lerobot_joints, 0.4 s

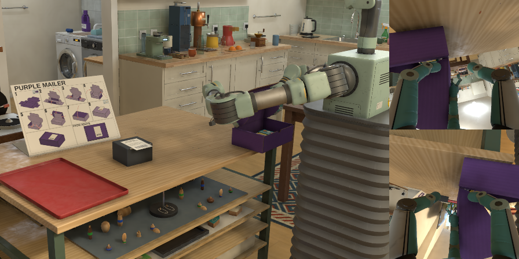R joints 76 54 -88 95 -70 53 32, 535 -151 1014, 13 78 -62, -92 33 21, 60, tips 0 -39 147, 33 20 146, -32 19 147. L joints 67 49 -74 99 -88 56 47, 534 104 1015, 16 -77 -62, 91 35 -21, 59, tips 0 38 147, 32 -19 147, -31 -20 147. Torso joints 441. Base. Camera -669 1713 1587, 63 -71 -30, -74 -67 3
{"right_j1.pos": 75.8, "right_j2.pos": 53.6, "right_j3.pos": -87.8, "right_j4.pos": 94.6, "right_j5.pos": -69.9, "right_j6.pos": 53.1, "right_j7.pos": 31.8, "right_grip.pos": 42, "right_thumb_x.pos": 0.0, "right_thumb_y.pos": -38.5, "right_thumb_z.pos": 146.7, "right_index_x.pos": 32.8, "right_index_y.pos": 19.9, "right_index_z.pos": 146.5, "right_middle_x.pos": -32.1, "right_middle_y.pos": 19.4, "right_middle_z.pos": 146.6, "left_j1.pos": 66.8, "left_j2.pos": 48.8, "left_j3.pos": -74.1, "left_j4.pos": 98.9, "left_j5.pos": -87.5, "left_j6.pos": 55.8, "left_j7.pos": 47.2, "left_grip.pos": 41, "left_thumb_x.pos": 0.0, "left_thumb_y.pos": 38.3, "left_thumb_z.pos": 146.7, "left_index_x.pos": 32.3, "left_index_y.pos": -19.2, "left_index_z.pos": 146.6, "left_middle_x.pos": -30.8, "left_middle_y.pos": -19.7, "left_middle_z.pos": 146.6, "t1.pos": 440.8, "forward.pos": 0.0, "left.pos": 0.0, "turn_left.pos": 0.0}

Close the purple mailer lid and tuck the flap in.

{"right_j1.pos": 71.6, "right_j2.pos": 51.0, "right_j3.pos": -87.8, "right_j4.pos": 90.9, "right_j5.pos": -69.3, "right_j6.pos": 50.6, "right_j7.pos": 28.6, "right_grip.pos": 43, "right_thumb_x.pos": 0.0, "right_thumb_y.pos": -37.9, "right_thumb_z.pos": 146.4, "right_index_x.pos": 33.0, "right_index_y.pos": 18.9, "right_index_z.pos": 146.5, "right_middle_x.pos": -33.0, "right_middle_y.pos": 19.3, "right_middle_z.pos": 146.6, "left_j1.pos": 64.3, "left_j2.pos": 46.4, "left_j3.pos": -76.3, "left_j4.pos": 94.4, "left_j5.pos": -85.8, "left_j6.pos": 52.6, "left_j7.pos": 42.7, "left_grip.pos": 43, "left_thumb_x.pos": 0.0, "left_thumb_y.pos": 38.5, "left_thumb_z.pos": 146.8, "left_index_x.pos": 32.8, "left_index_y.pos": -19.5, "left_index_z.pos": 146.4, "left_middle_x.pos": -32.6, "left_middle_y.pos": -19.8, "left_middle_z.pos": 146.6, "t1.pos": 440.1, "forward.pos": 0.0, "left.pos": 0.0, "turn_left.pos": 0.0}
